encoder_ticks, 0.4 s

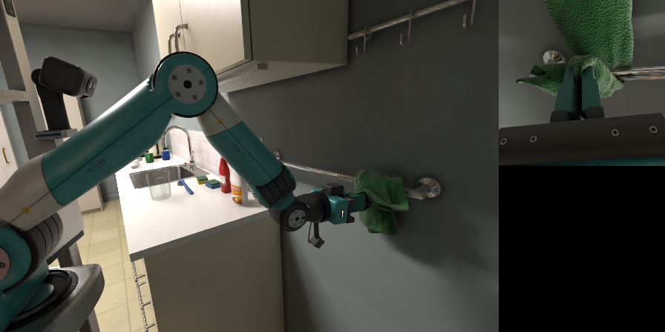R joints -13 48 104 -4 -57 -3, 862 56 1115, 96 26 -9, -26 97 1, 6. Torso joints 782. Camera 569 -452 1345, 8 97 -23, 99 -10 -7
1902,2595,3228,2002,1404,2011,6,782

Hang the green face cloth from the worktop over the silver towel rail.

1898,2623,3205,2008,1400,2013,5,782
